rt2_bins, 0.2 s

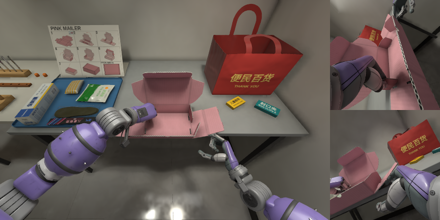R 426 -163 769, 49 81 -31, 86 -39 33, 40, tips 15 9 124, 14 84 125, 6 44 74, -10 40 66. L 551 77 802, 60 9 -79, -35 92 -16, 0, tips 9 -42 123, 17 -51 126, 7 -45 62, -11 -43 56. Base. Head 0 49. Camera 177 0 1264, 66 0 -75, 0 -100 0

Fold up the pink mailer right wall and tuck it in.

0 129 132 137 102 119 119 149 128 128 128 128 128 128 128 128 128 128 128 128 128 128 128 128 128 128 255 128 128 128 128 128 128 128 128 128 128 128 128 128 128 128 128 128
